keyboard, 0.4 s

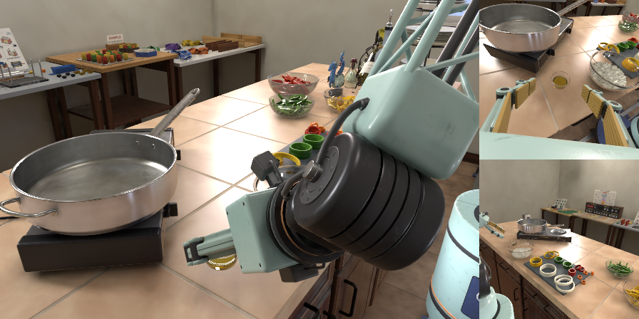R -3 379 490, -30 65 69, 92 0 40, 125. Base. Camera 493, 0 43 90, 100 0 0

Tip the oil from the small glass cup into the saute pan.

> a1 f5 w14
